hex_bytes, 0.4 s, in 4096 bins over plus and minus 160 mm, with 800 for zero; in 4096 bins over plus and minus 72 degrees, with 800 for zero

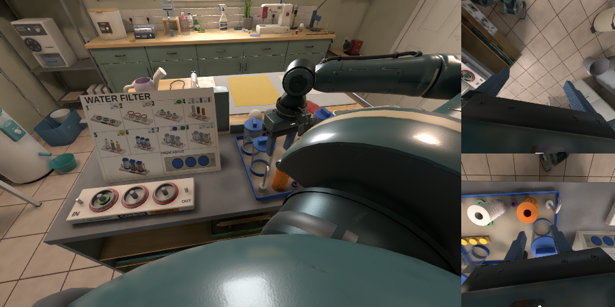R 142 356 368, -1 100 0, -92 -1 -39, 50. L -509 197 -164, 0 100 0, -71 0 -71, 110. Base. Head -45 46. Camera 1403, 0 72 70, 100 0 0

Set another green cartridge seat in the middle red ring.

83234F7F17F87FB9678B8800800800800800800000800800800800800
